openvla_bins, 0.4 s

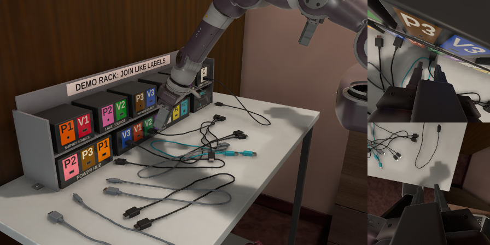R 416 -282 1226, -29 87 40, 20 -36 91, 29. L -71 -2 1111, -39 78 48, 35 -35 87, 32. Base. Camera 490, 1 -93 -38

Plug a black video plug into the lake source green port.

128 128 128 128 128 128 79 146 130 114 128 71 101 89 128 128 128
